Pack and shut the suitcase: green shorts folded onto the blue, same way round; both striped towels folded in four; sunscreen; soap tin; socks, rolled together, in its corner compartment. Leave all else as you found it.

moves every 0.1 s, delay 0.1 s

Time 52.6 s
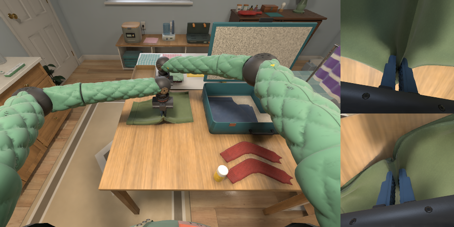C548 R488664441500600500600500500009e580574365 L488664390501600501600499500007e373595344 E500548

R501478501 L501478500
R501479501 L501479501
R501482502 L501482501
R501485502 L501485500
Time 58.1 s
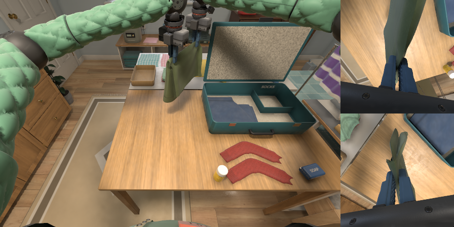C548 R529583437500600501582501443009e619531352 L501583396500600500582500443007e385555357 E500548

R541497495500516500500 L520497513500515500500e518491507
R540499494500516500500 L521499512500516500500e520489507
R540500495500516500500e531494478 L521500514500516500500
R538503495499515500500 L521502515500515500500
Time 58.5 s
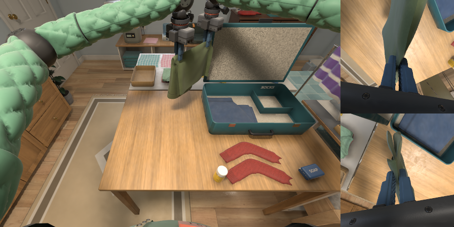C547 R545581435500600501568501426008e630530345 L508581401500600500568500426007e393553360 E500548

R538501495500516500500 L522501517500515500500
R538504494500516500500 L523503517500516500500
R537502495500516500500 L525503518500516500500
R536502495499515500500 L525503518500515500500
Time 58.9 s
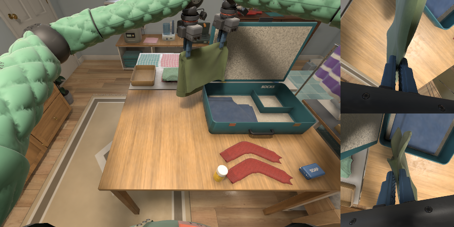C548 R561582432499600501549501413008e641530338 L517581407500600499549499413007e404552364 E500548

R535503495499514499500 L525504518501514500500
R535503495500514499500e524496477 L527504518501514500500
R535503495500514500500e524496476 L529504518500514500500
R534503496500512500500e521499479 L529503517500512500500
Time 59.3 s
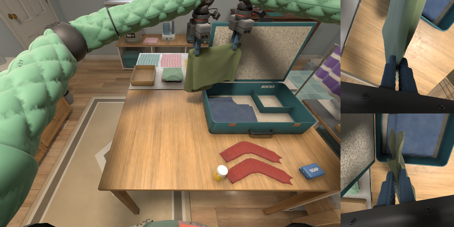C548 R577582429500600500529500404008e650531330 L529582415500600499528500404007e417552366 E500548

R532504498500511500500e519500480 L528504516501510500500
R532504499500510499500 L530505515501510499500
R531505500499507499500 L529505513500508499500
R530506501499506500500 L528506511500506500500
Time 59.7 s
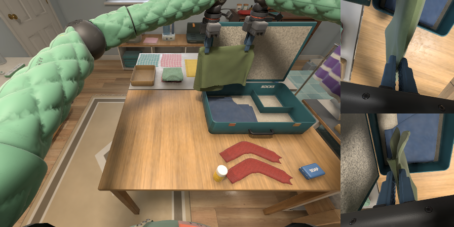C548 R592583427500600501512501401008e657532323 L542583421500600500512500401007e432551368 E500548

R528507502500505500500 L528507510501504500500
R527508502500504499500 L528509509501504500500e528496498
R525510502500504499500 L525511508500503500500e527494498
R524512503500504500500 L523512508500503500500
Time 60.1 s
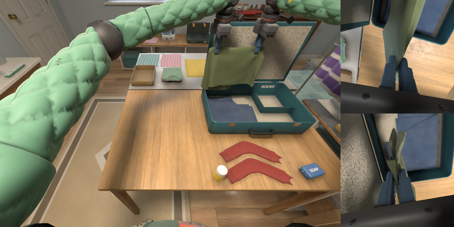C548 R605586427500600500505500400008e661534318 L555585425500600499504499400007e446551367 E500548

R523513503 L522512507
R522513503500502500500 L522514506501502500500
R520511504 L520513506
R518511504500501499500 L518512505
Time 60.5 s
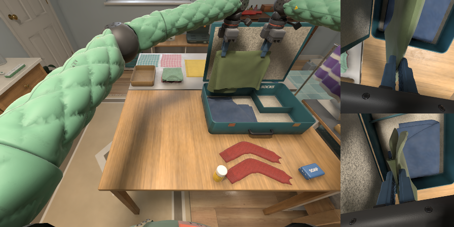C548 R615592428499600500501500400008e664537315 L565591428499600499500499400007e458552366 E500548

R510508502 L510508504
L502503502
hold
hold
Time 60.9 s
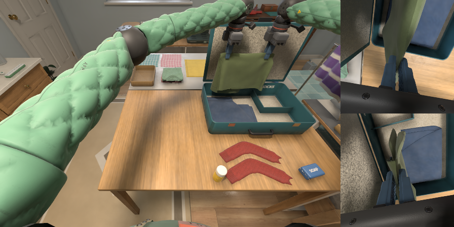C548 R620595429500600500500500400008e664539314 L570594428499600500500500400007e464554365 E500548

hold
hold
R499502503 L499502503
L498502503
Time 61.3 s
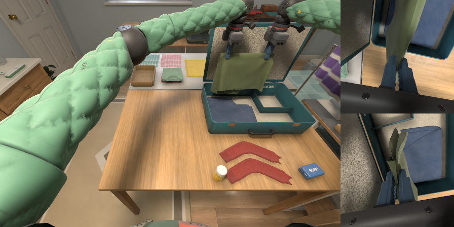C548 R620594429500600500500500400008e665539315 L570594429499600500500500400007e464554365 E500548

hold
hold
hold
R499501501
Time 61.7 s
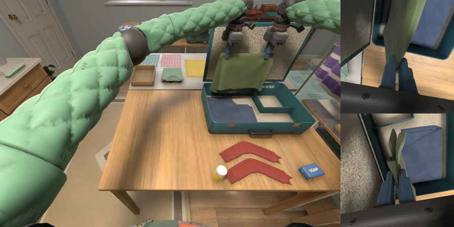C548 R620594429500600500500500400008e665539315 L570594429499600500500500400007e464554365 E500548

hold
hold
hold
hold
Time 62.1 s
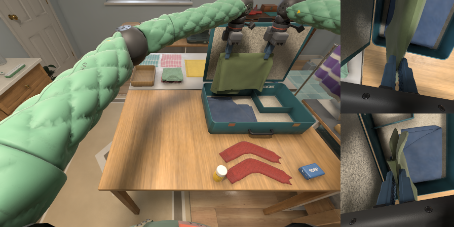C548 R620594429500600500500500400008e665539315 L570594429499600500500500400007e464554365 E500548

hold
hold
hold
hold
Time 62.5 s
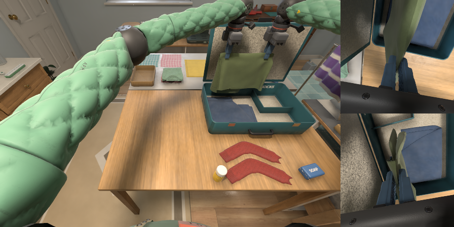C548 R620595429500600500500500400008e665539315 L570594429499600500500500400007e464554365 E500548

R499506507502501500500 L499507507502501500500
R499512513504501500500 L499512512504501500500
R500516514505500500500 L499516514505500500500
R500516513506500500500e506501492 L499516514506500500500
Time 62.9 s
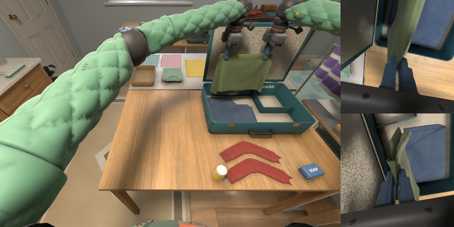C547 R620597432500600503499503400008e664540316 L570596431499600503499503400007e464555365 E500548

R499517512506500500500 L500517512506500499500
R499516510506500500500 L499517510506500499500e494499502
R499519509507500499500e508504490 L499519509507500500500e493500502
R499519507508501500500e511505487 L499520507507500500500e491504502
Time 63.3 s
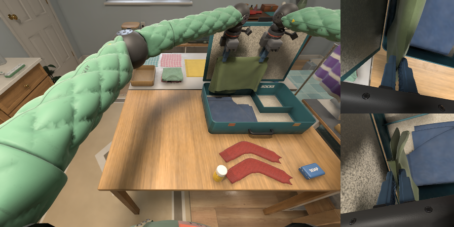C548 R620603436500599512500512401008e664541315 L570603436500599512500512401007e463556365 E500548

R499520504508501500500 L499522504507500500500e489505501
R500523501508500500500 L499522502508500500500
R500525499509500500500 L500523499509501500500
R499522497509500500500 L499523497508501500500
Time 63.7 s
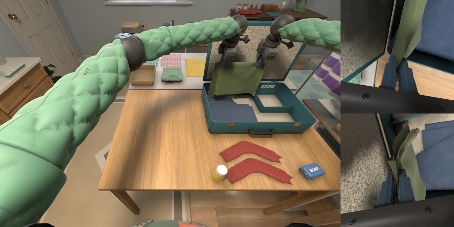C548 R620612438500597523500523403008e667545312 L570611438500597523500523403007e460560366 E500548

R499523493507500500500 L498524493507500500500
R499523490505500500500e514504479 L499523490505500500500
R500522487504500500500 L499521487504500500500
R499521485503500500500 L499521485503500500500
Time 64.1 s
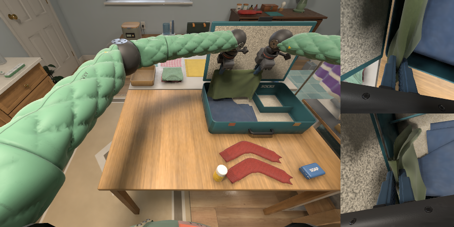C548 R620622434500594534499534406008e671550306 L570622434500594533499533406007e456564366 E500548

R499520483503500500500 L498522483502500500500
R499518483 L499518483502500500500
R499518482 L499517482
R499517481 L499517481e494501501
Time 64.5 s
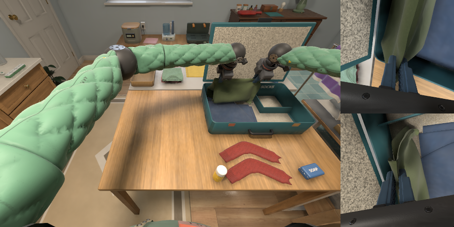C547 R620631427500593538500538407008e675553300 L570630427500593537500537407007e452569366 E500548

R499517481e512501478 L499517480e495500501
R500517480 L499517480
R499515480 L498517480
R499517480 L499517481
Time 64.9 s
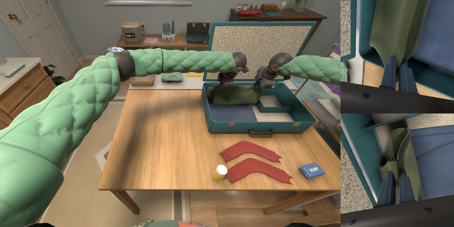C547 R620637418500593538500538407008e679554294 L570636418500593538500538407007e450571366 E500548

R499517482 L499517482499500500500
R499518482499500500500 L499518482
R500518483 L499517483498500500500
R500518483499500500500 L499518483
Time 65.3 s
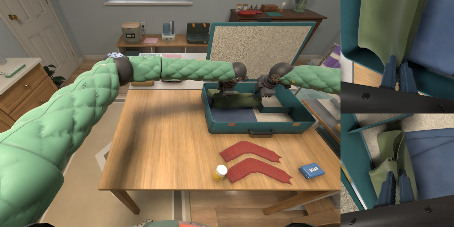C547 R620644409500593537500537407008e681556289 L570643409500593537500537407007e448576366 E500548

R499517483498500500500 L499518483499500500500
R499517484 L499517483499500500500e498504499
R499516484499500500500 L499517484498500500500e499503499
R499516484498500500500 L499516484498500500500e499504499
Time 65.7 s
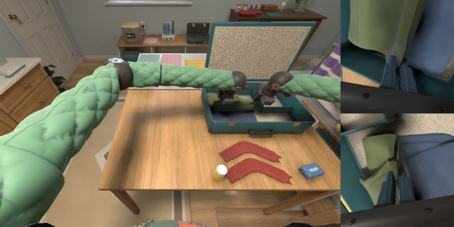C547 R620651401500594535500535406008e683559285 L570651401500594535500535406007e447580365 E500548

R499516485497501500500 L499516485498500500500e500504499
R499515485497500500500 L498515486497500500500
R499514486497500500500 L499514486497500500500
R500514486497500500500 L499514485497500500500
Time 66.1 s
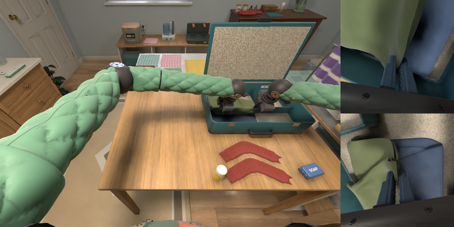C547 R620658394500595532500532405008e684560283 L570657394500595532500532405007e447584365 E500548

R500513487497500500500 L499513486497500500500
R499513487497500500500 L499512488497500500500
R499512488 L499512489497500500500
R499510489498500500500 L499511489
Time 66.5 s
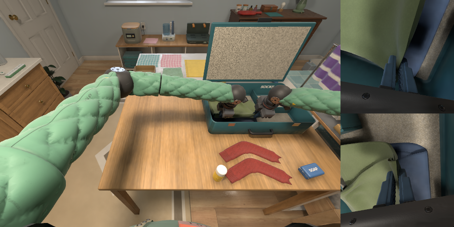C547 R620663388500596528500528404008e684561281 L570662388500596528500528404007e447588364 E500548

R499506494 L499507493499500500500
hold
hold
hold
hold
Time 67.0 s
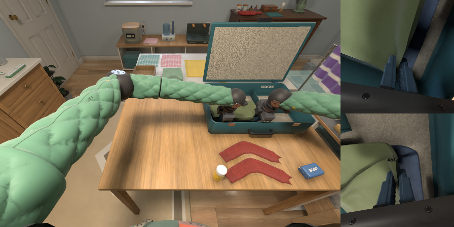C547 R620665385499596526500526404008e685562280 L570665385500596526500526404007e447590363 E500548

R500501500
L499501500
R499501500
hold
hold
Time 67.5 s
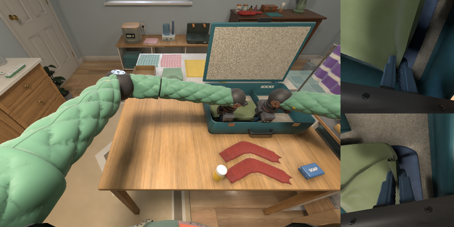C547 R620665385499596527500526404008e685562280 L570665384500596526500526404007e446590363 E500548

hold
R500501501499500500512 L500501501499500500513
hold
L499502501500500500500
hold
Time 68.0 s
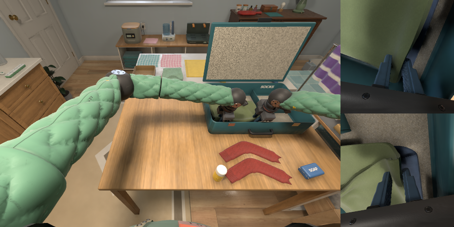C547 R620665385499597526500526403020e685562280 L570665385500597526500526403020e447590363 E500548

R499501501500500499510 L499501501500500500510
hold
R499502501500500500500
hold
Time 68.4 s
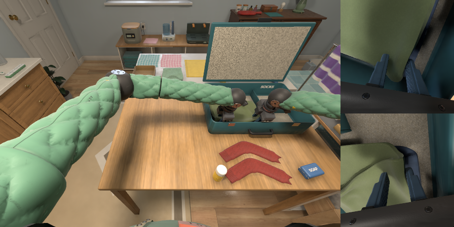C547 R620665385500597526500526403030e685562280 L570665385500597526500526403030e447590363 E500548

R499500501
R499498501 L499499501
R499493501500500500503 L499493500500500500503
R499486500e506490485 L500485500
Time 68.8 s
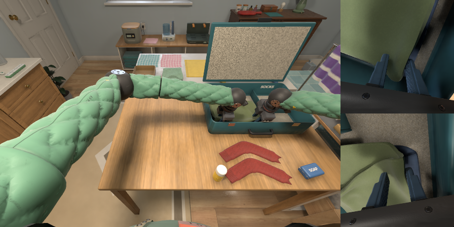C547 R620664385500597526500526403030e685562280 L570664384500597526500526403030e446590363 E500548

R500477499500500500505 L500478499e500481505
R499471498 L499472498
R499468497499500500503 L499467498499500500505
R499467498497500500500 L499467498497500500500
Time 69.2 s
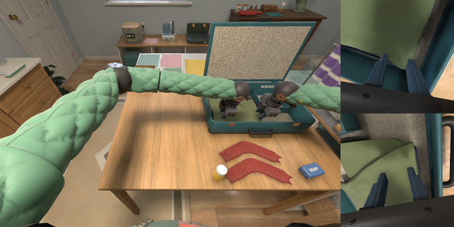C547 R620653384500597526500526403038e686558276 L570652383500597526500526403038e446584365 E500548

R499468499495500500503 L499469499495500500503
R499467499495500500500 L500468499495500500500
R500468499495500500503 L500469498495500500503e502480503
R500468499495500500500 L500467498495500500500e501479503
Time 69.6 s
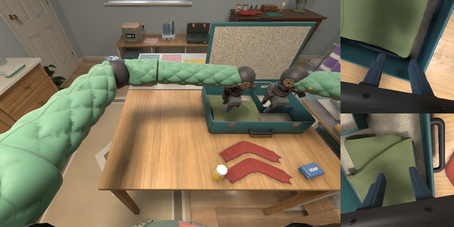C547 R620638382499598520500520402044e687555273 L570638382500598520500520402044e444578366 E500548

R499470499495500500500 L499469499496500500503e502480503
R499471499495500499500 L499471499496500500500
R499473500496500499505e502490491 L499473500496500500500
R499475500497500500500e502490491 L499476500496500500500
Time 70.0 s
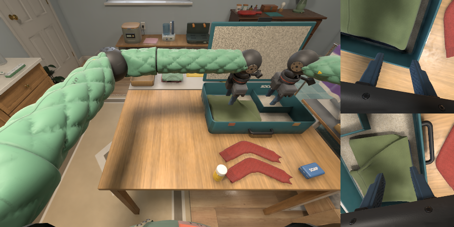C547 R620624381500599513500513401049e687552273 L570623381500599514500514401047e444571368 E500548

R499479500497500500500e503496490 L500480500496500500503
R499484500497500500500e503498490 L500483500497500500500
R499489501 L499488501
R499496501499500500500
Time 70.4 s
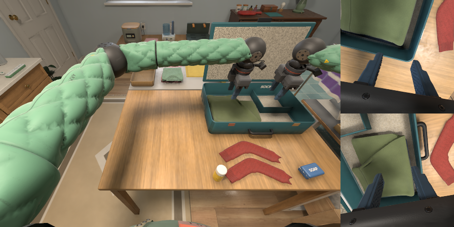C547 R620615381500600510500510400049e687550274 L570614381500600509500509400050e444567368 E500548

R499500501 L499501501
hold
hold
R499500501 L499500501
R499494501e503494489 L499494501e503490500
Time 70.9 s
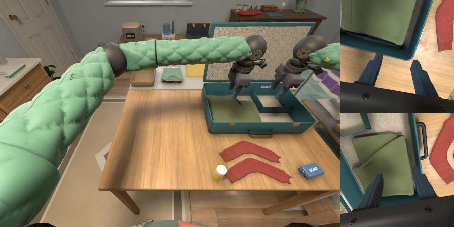C547 R620614381500600509500509400049e687549274 L570614381500600509500509400050e444566368 E500548

R499487501e503486489 L499487501e503482500
R499481501e503479489 L499481501e503475500
R499477501e503478489 L499477501e503472500
R499473502e503477489 L499473501e503470500
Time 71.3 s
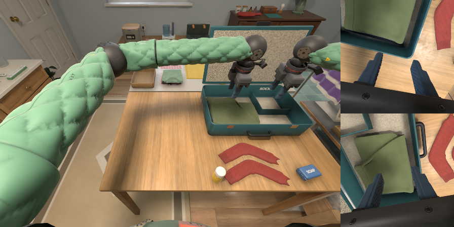C547 R620614381500600509500509400049e687550274 L570614381500600509500509400050e444566368 E500548

R499476502e503477489 L499476501e503472500
R499479501e503478489 L499480502e503474500
R499479501e503479489 L499480502e503474500
R499479501e503479488 L499479501e503473500
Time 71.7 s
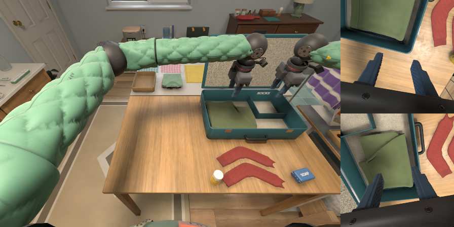C547 R620613381500600509500509400049e687549274 L570612381500600509500509400050e444566368 E500548

R499478502e503478489 L499478501e503473500
R499479502e503478489 L499479501e503474500
R499484501e503479489 L499484502e503476500
R499491501e503484488 L499491502e503482500
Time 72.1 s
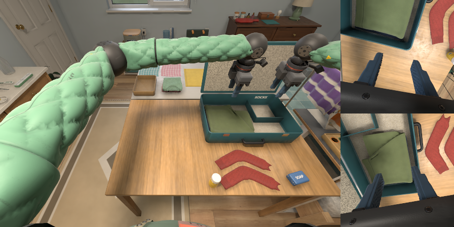C547 R620613381500600509500509400049e687549275 L570612381500600509500509400050e444566368 E500548

Le502491500
hold
hold
hold
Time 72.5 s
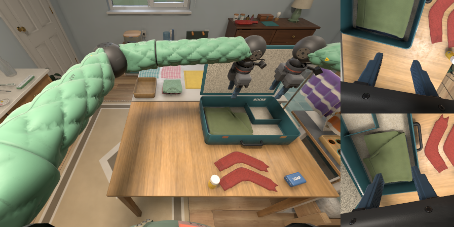C547 R620615381500600509500509400049e687549275 L570614381500600509500509400050e444567368 E500548

R499500501
R498500501
R497501502 L497501501
R495501503 L495501502 B500499498
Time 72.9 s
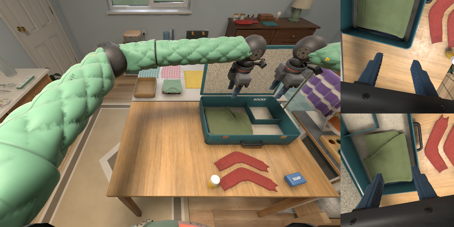C547 R620614381500600509500509400049e687549275 L570614381500600509500509400050e444567368 E500548

R493501503500499500500 L493502502499499500500 B501497497
R492501504 L492502502 B501496496
R489501505 L489501503500499500500 B501496495
R486500505500499500500 L486500503 B502495494
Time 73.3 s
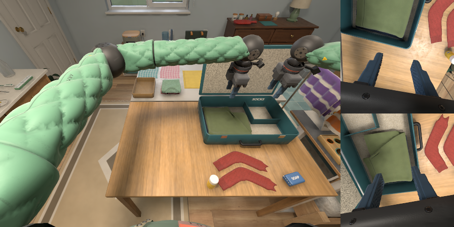C547 R618614382499600509501509400049e686549277 L567614381500600508501508400050e441567368 E500548

R482500505500498500500 L483500503500499500500 B502494493
R481501505500498500500 L481501503500498500500 B502493492
R480500505500498499500 L479501502500498500500e488493501 B503492490
R477499505500498499500 L477500501500498500500 B503492489
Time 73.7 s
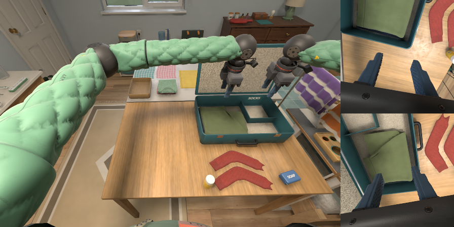C548 R610615383499600509503509400049e682548280 L560614381499600509503509400050e433567367 E500548

R475499505500498500500 L475500502500498500500 B503491489
R472498505500498500500 L472499501500498499500 B503490489
R470499504500497500500e496496509 L471500499500497499500 B502490489
R467498503500497500500e495495511 L468499498500497500500 B502490488
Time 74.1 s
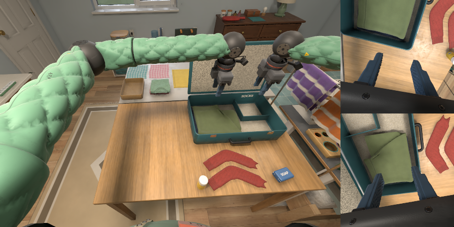C548 R598614383499600509506509401049e676546284 L548613380499600509506509401050e419565363 E500548

R465495502500497499500 L465497497500497500500 B502490487
R461493499500497499500 L461495494500497499500 B503488486
R460493498501497500500 L461495493500497499500 B503486485
R460496501501497500500 L462496496500497500500 B502485483
